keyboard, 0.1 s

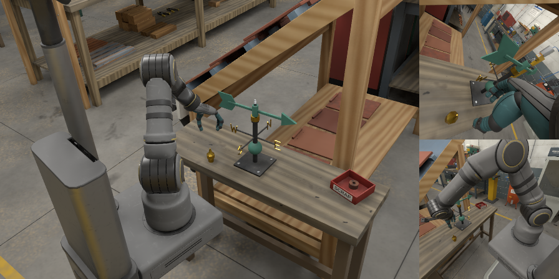R -56 850 1254, 0 100 0, 100 0 7, 46, tips 13 10 105, 18 69 106, 3 68 105. Base. Camera 1758, -4 58 81, 100 6 0

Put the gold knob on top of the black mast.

> f15
